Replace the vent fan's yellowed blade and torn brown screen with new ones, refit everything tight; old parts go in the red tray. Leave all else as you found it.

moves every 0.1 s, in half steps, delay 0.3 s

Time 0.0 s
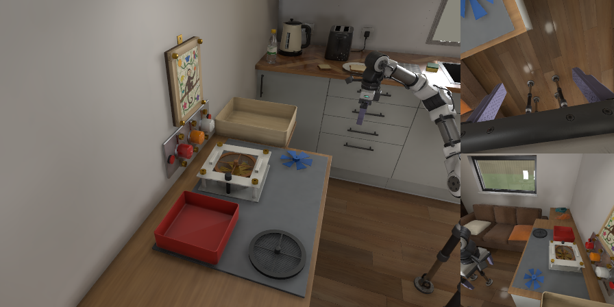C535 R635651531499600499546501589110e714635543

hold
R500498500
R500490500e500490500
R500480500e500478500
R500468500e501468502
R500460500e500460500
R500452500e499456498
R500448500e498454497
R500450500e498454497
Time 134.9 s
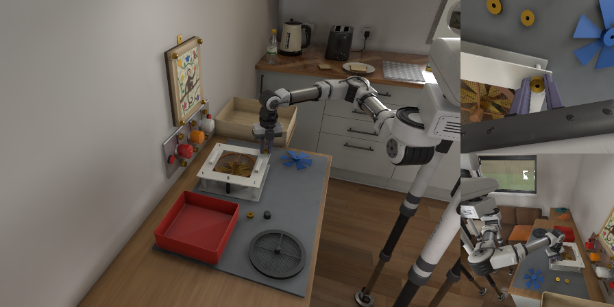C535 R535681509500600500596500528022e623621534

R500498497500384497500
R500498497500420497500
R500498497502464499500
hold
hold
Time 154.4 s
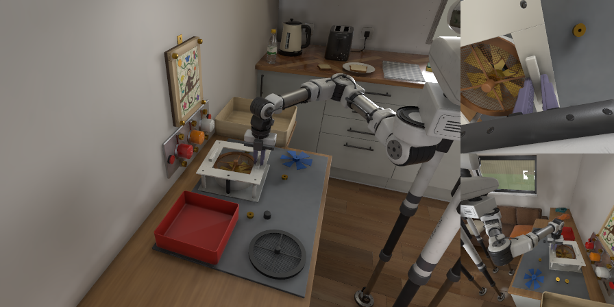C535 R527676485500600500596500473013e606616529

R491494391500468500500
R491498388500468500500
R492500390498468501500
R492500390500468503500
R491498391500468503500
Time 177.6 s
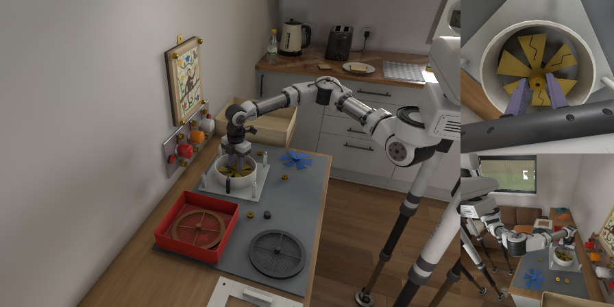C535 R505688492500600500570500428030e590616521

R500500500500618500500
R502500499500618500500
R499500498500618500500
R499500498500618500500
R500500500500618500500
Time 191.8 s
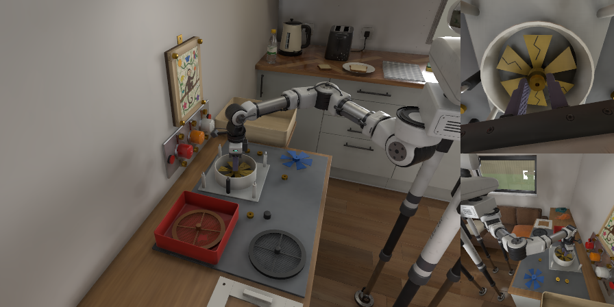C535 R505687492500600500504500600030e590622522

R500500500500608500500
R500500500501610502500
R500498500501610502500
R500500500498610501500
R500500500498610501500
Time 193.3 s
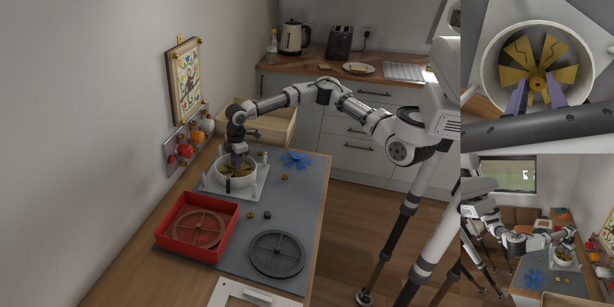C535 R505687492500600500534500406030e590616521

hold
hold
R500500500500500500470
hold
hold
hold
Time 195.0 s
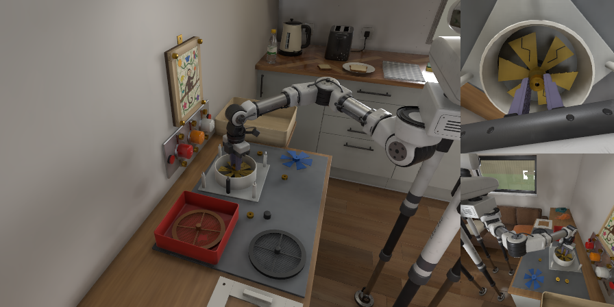C535 R505687492500600500568500426022e590617521

R500498500500390500500
R500498500500390500500
R498498501502390499500
R498498501500390500500
R498498501500390500500
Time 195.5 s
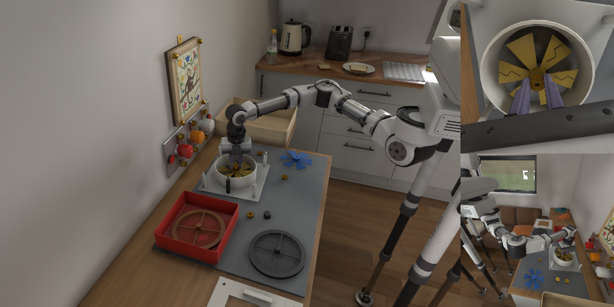C535 R505687492500600500599500516022e590620522

R498498501502392499500
R500498500500392500500
R500498500500414500500
R500496500500454500500
R500494500
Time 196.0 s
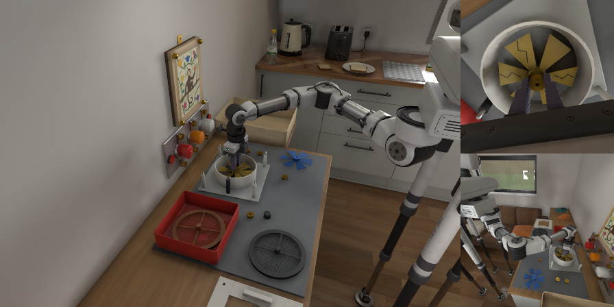C535 R505687492500600500542500591022e590622522

hold
hold
hold
R500486500
R502468499500502500500
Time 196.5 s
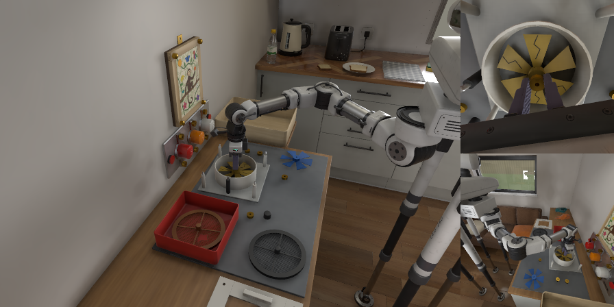C535 R505686492500600500504500600022e590622522

R515444494500508500500
R535432487500516500500
R572450473500520500500
R604480462500522500500
R622500454500522500500
R625506454499522498500
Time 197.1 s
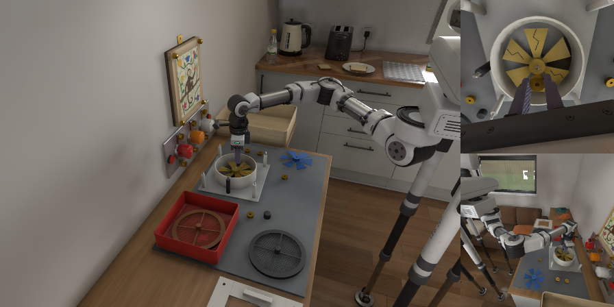C535 R508676490500600500510500600022e593616523

R622518454499524498500
R613536458499524498500
R585570468499522498500
R553598481499522498500
R525602490499520498500
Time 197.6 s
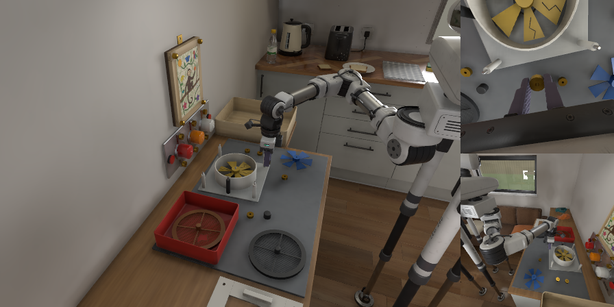C535 R537674480499600500529500596022e613612530

R508584497500514500500
R500556500
R500532500500502500500
R500514500
hold
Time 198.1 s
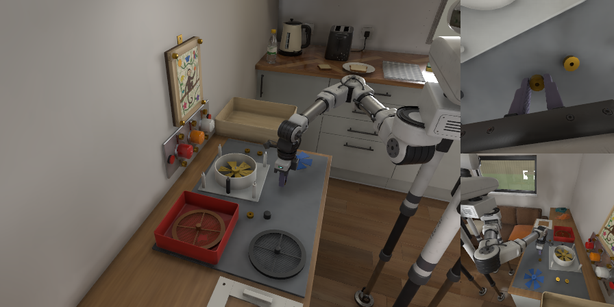C535 R550696475500600500546500589022e619620533

hold
R500500500
hold
hold
hold
R500500500500500500524
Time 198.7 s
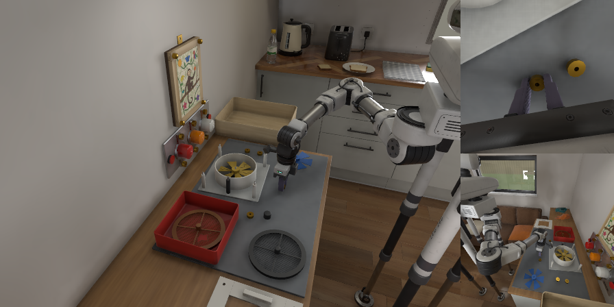C535 R550699475500600500547500588022e618622533

hold
hold
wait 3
R500492500
R500468500500504500500
R499440498500510500500
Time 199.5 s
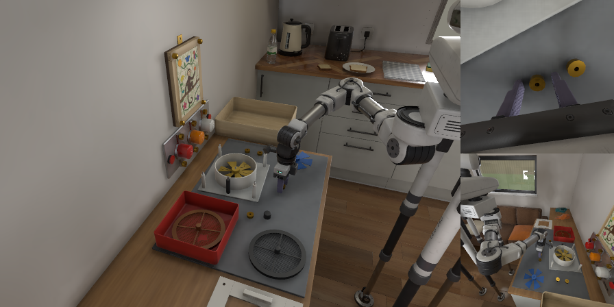C535 R550699475500600500547500588046e618622533

R496410501500520500500
R480400507500528500500
R447412519500530500500
R413438530500530500500
R395466539500532500500
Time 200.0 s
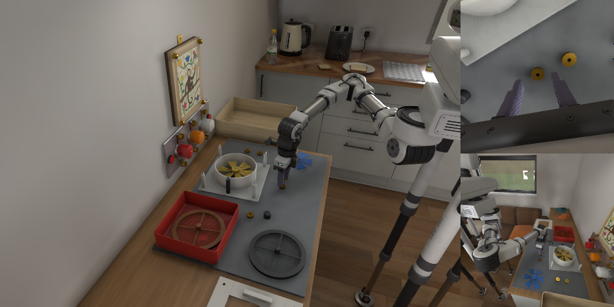C535 R550688475500600500553500585046e619616532

R387486542500532500500
R386496543501532502500
R386504543501530502500
R390516542500530503500
R409530534500528503500
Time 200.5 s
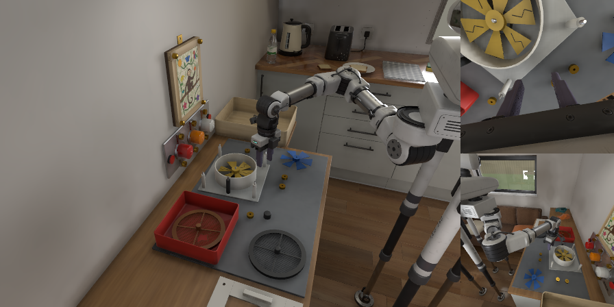C535 R529673483501600500574500567046e607610528

R448546520501518502500
R483550507501508502500
R500532503
hold
hold
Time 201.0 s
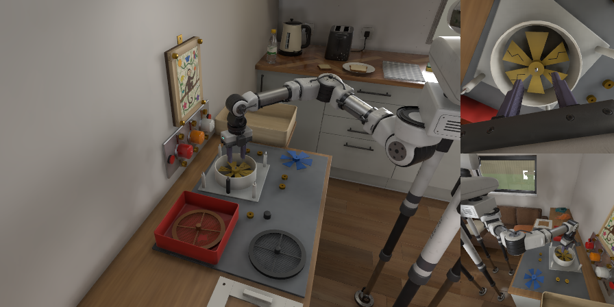C535 R505679491500600499588500547046e591614521

R500516500
R498532501
R500540500
R501534502
R500520500
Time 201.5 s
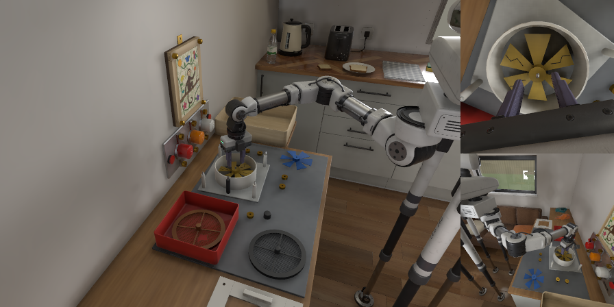C535 R505684492500600500589500546046e591617521

R500508500
hold
hold
R500500500500500500460
R500500500500500500460
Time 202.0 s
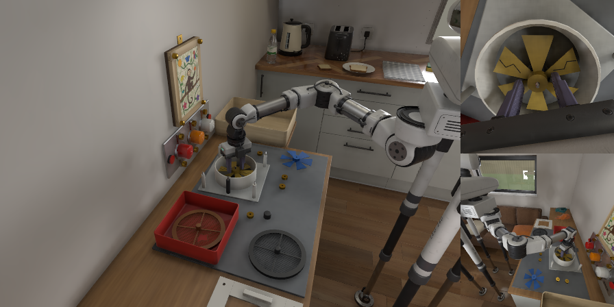C535 R505691492500600500589500546046e590620521

R500500500500500500460
hold
R500500500500500500460
hold
R500498500
R500488500
R500476500
R500468500
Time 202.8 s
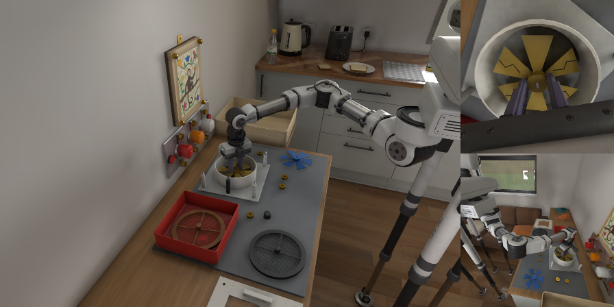C535 R505691492500600500589500546031e590620521

R500464500
R500452500500498500500
R498438494502496499500
R485438466500494500500
R470448431
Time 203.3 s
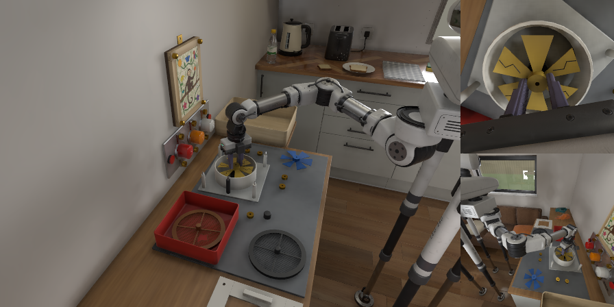C535 R505685492500600500589500546031e591617521

R457472403500496500500
R450490393502496499500
R449500389500496500500
R448500387498496501500
R449500384498496501500
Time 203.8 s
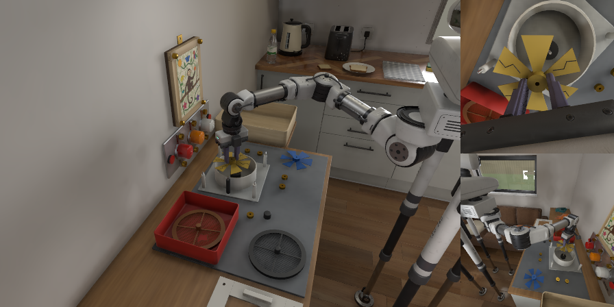C535 R499671480500600500587500549031e583611515

R449500384500494500500
R448500387
R449500389500496503500
R451506390500496503500
R454514395498496501500
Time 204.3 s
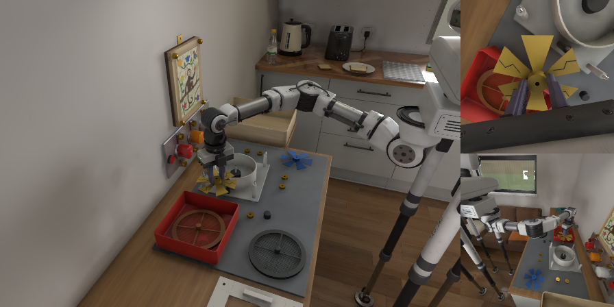C535 R487672450501600500585499553031e565612496

R466528421500496500500
R479538454500496500500
R490528483
hold
hold
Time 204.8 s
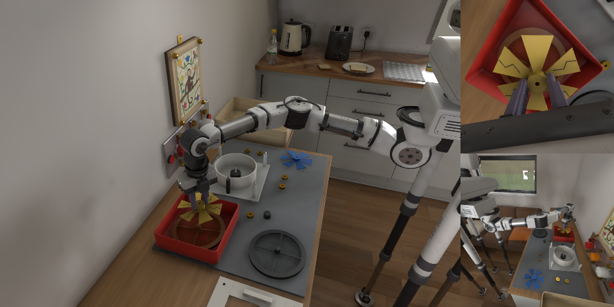C535 R475675423501600500583499556031e552616471

hold
hold
R500520500
R500540500
R498550501
R498546501
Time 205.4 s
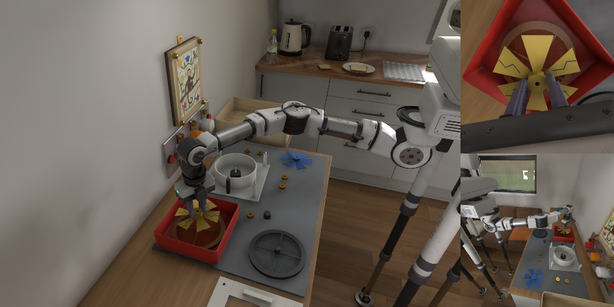C535 R474678421500600500582500557031e551618469

R500534500
R500522500
R500510500500500503500
hold
hold
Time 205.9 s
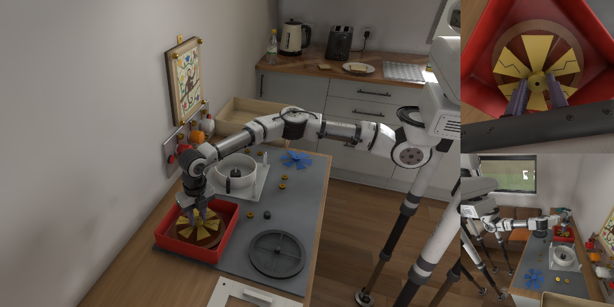C535 R474689421500600500582500557031e550623469

hold
R500500500502500499515
hold
hold
hold
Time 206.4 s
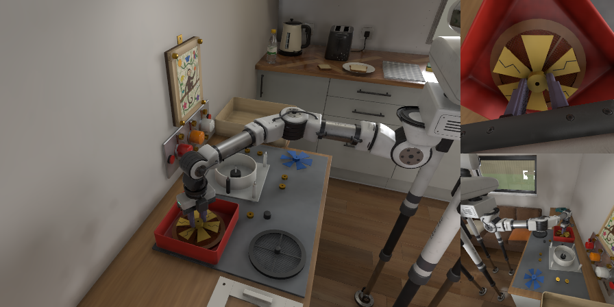C535 R474690421499600500582501557031e551624470

R500494500
R500470500
R505444504
R529428526500502500500
R553430553500504500500
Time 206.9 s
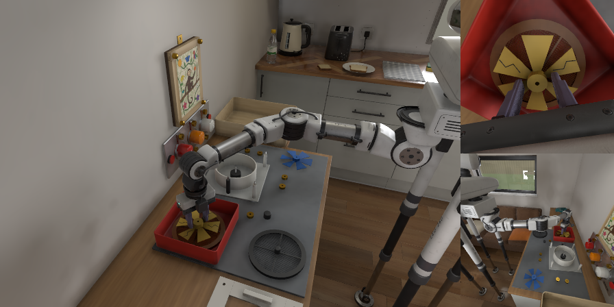C535 R474690421500600501582500557046e550623469

R574452575500506500500
R586480586499506498500
R593496591499506498500
R595500594500506497500
R594502593500506497500
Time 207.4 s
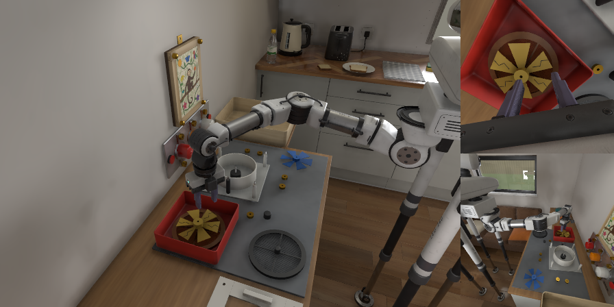C535 R483675430499600501584501555046e557614483

R594502593500506497500
R592504594499506498500
R592502594500506500500
R594502593502506499500
R593502591500506497500
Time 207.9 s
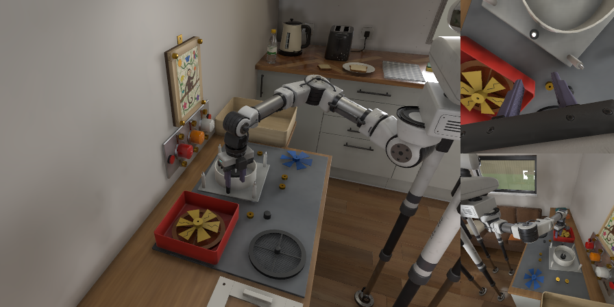C535 R506674454499600500586501550046e578610510

R594502593
R594502593499504498500
R593502591502506499500
R591502589502506499500
R590500591500506497500
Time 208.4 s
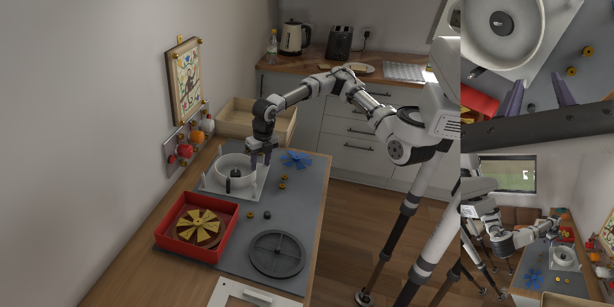C535 R530674478499600500589501546046e606609527

R591500592499506498500
R590508591500506500500
R589518589500506500500
R582542579500506497500
R568562567500506497500
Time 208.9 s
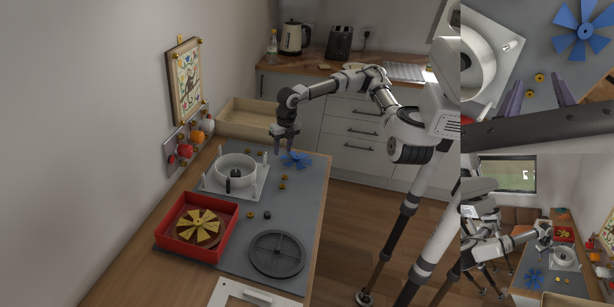C535 R553674502499600500591501542046e639609533

R542572544
R521564522500504500500
R507540507
hold
hold
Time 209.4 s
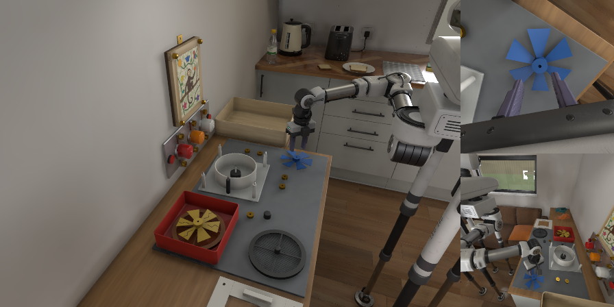C535 R571686521500600500593500538046e661616531

hold
hold
R497514502
R495528506
R495536506
R498534504
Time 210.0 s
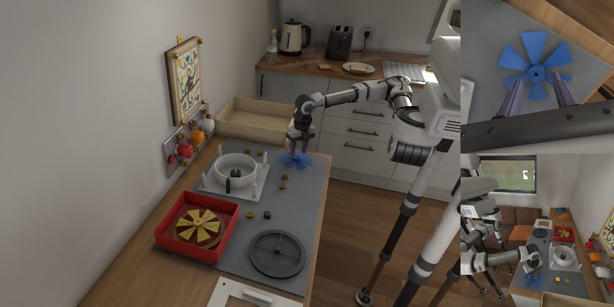C535 R572691522500600500593500536046e662619531

R500522500
hold
hold
R500500500500502500460
R500500500500502500460
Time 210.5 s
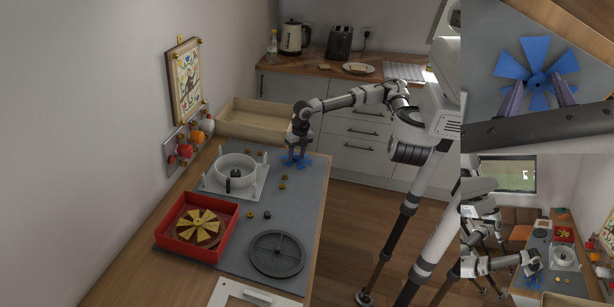C535 R572698523500600500593500536046e661623532

R500500500500500500460
R500500500500498500464
hold
hold
R500498500
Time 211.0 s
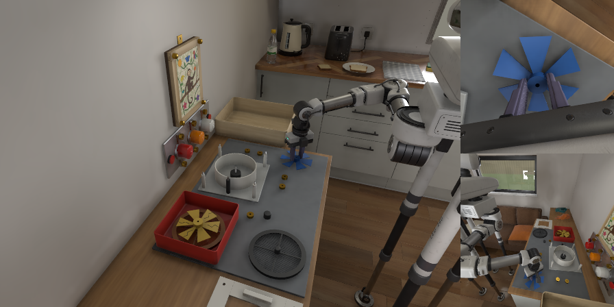C535 R572698523500600500593500536031e661623532

R500486500
R500468500
R496438498
R488414494502498499500
R462406481500494500500
R433414469500494500500
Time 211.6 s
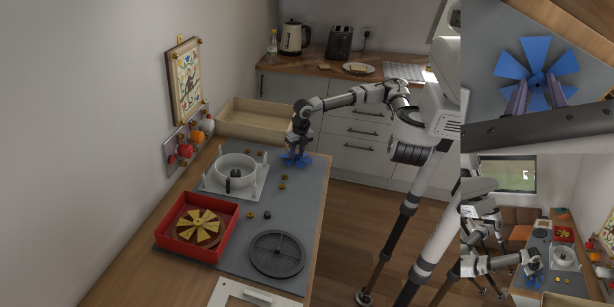C535 R571695523500600500593500536031e661621532

R408436461500494500500
R393460454500494500500
R387480449500494500500
R384492448500494500500
R384498448
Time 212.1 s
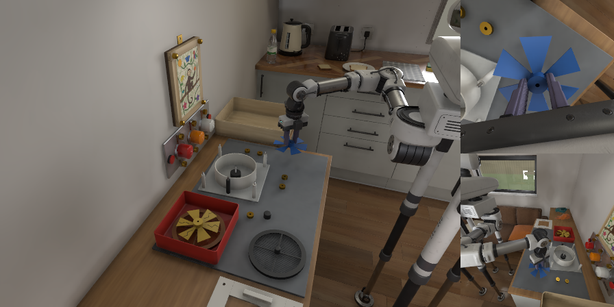C535 R559674517500600500592500540031e649610532

R384500448500496503500
R384500448500494503500
R384502448500494503500
R391514451501494502500
R405530460501494502500
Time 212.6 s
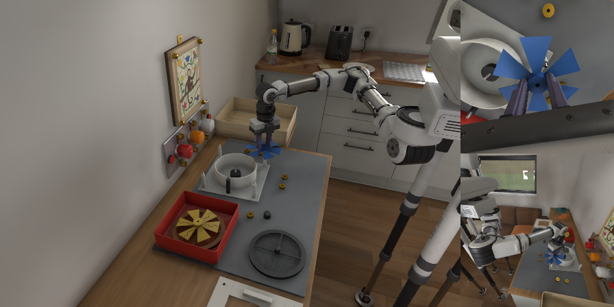C535 R529671503501600500590499544031e616609530

R442548478
R478556494
R498540501
hold
R501502502
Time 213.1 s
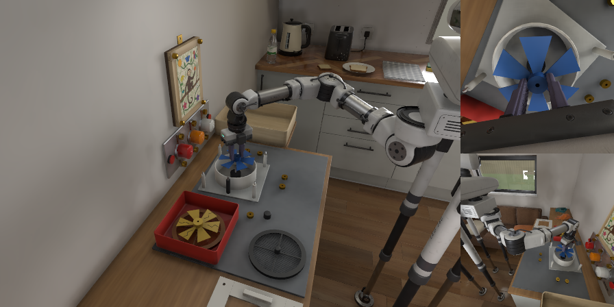C535 R505677491500600500588499548031e591614521

hold
hold
hold
R500502500
R500506503
R500510503
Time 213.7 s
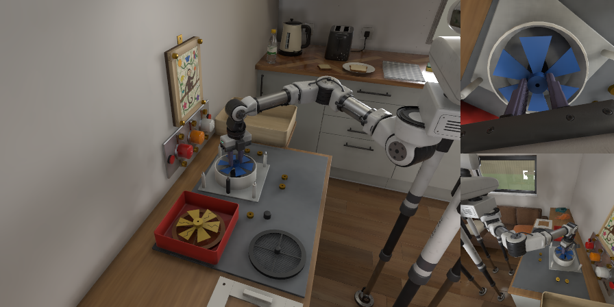C535 R505682492500600500588500548031e590616521

R500512500
R500512500
R500508500
R500508500
R500510500
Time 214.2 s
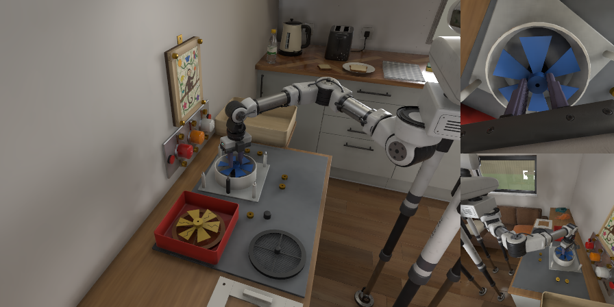C535 R504684492500600500588500548031e590617521

R500512500
R500512500
R500512500
R500512500
R500510500
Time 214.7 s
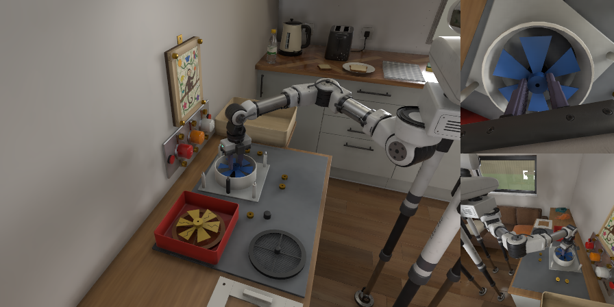C535 R504687492500600500588500548031e590618521

R500510500
R500510500
R500508500
R500504500
R500502500
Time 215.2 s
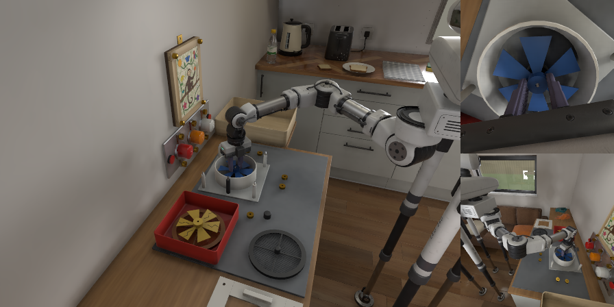C535 R505690492500600500588500548031e590620521

hold
hold
hold
R500500500499500498510
hold
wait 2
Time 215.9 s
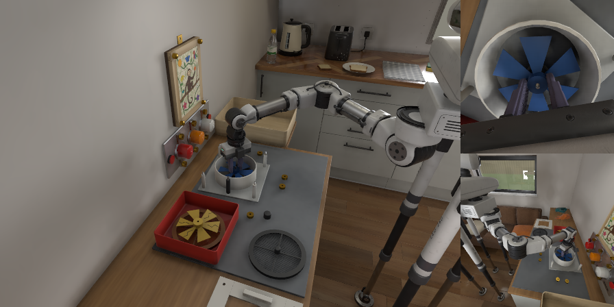C535 R505691492500600500588500548031e590620521

hold
hold
R500486500500498500500
R500460500500496500500
R509434496501490502500
R525418490500480500500
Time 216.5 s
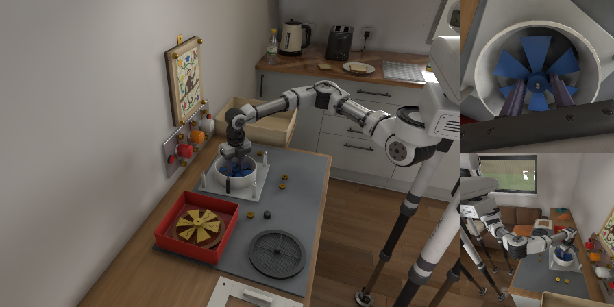C535 R505691492500600500588500548041e590621521

R553430481500472500500
R585462468500470500500
R610492461500470500500
R616500456500470497500
R616508456500470497500
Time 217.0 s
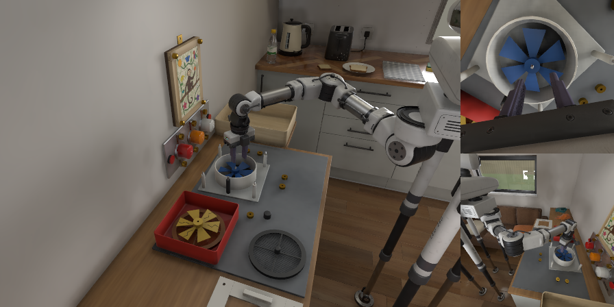C535 R510675490500600500580500559041e595612523

R616516456499470498500
R604538462499470498500
R578568471499470498500
R548582481499476498500
R521576492499486498500
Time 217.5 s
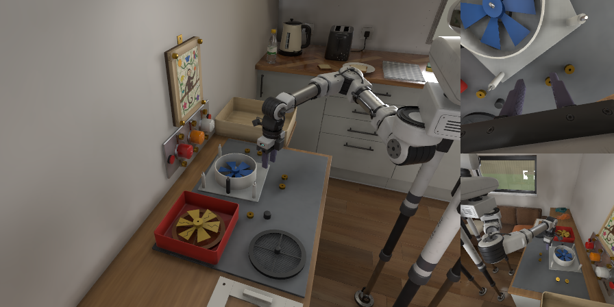C535 R539675480499600501562500579041e614610530

R506552498
R500526500
hold
hold
hold
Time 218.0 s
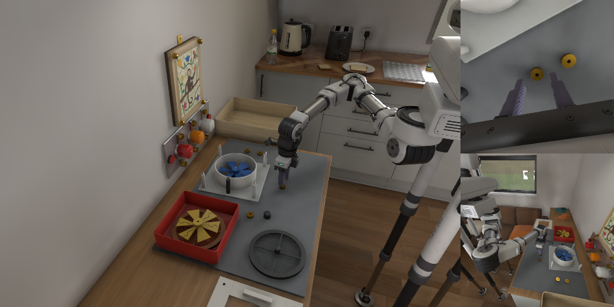C535 R550692475500600500547500588041e619618533

R498514501
R498530501
R498536501
R498532501
R498520501
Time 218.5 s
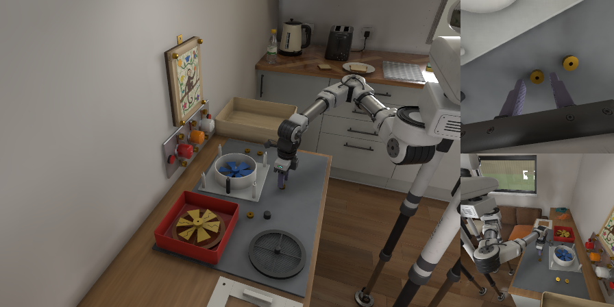C535 R550694476500600500547500588041e619619533

hold
hold
R500500500500500500460
hold
hold
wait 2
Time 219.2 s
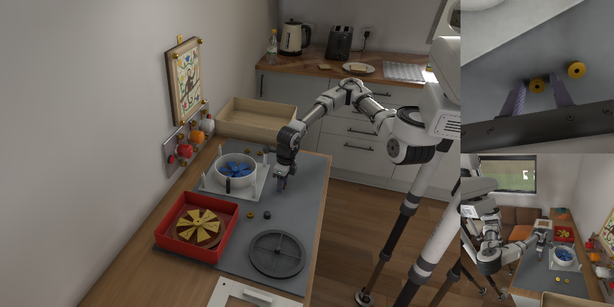C535 R550700476500600500547500588041e618622533

hold
R500498500
R500484500
R500466500500498500500
R500436500500490500500e509472499
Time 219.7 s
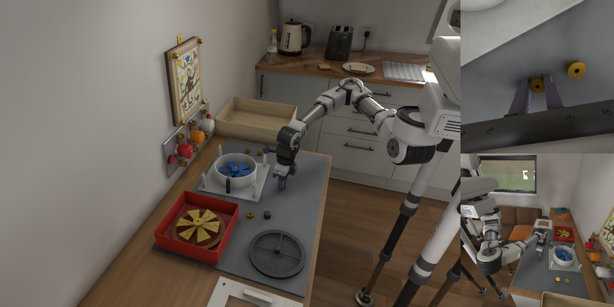C535 R550700476500600500547500588022e618622533

R494410502500484500500e506462495
R471400511502478499500
R441408520500476497500
R407436532499476498500
R386466540500476500500
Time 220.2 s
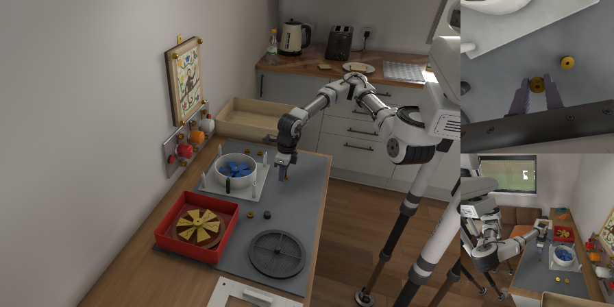C535 R549685476500600500540500592022e620617533

R377488544501476502500
R377498544501476502500
R379512545500476503500
R392528541501476502500
R431548527501484502500
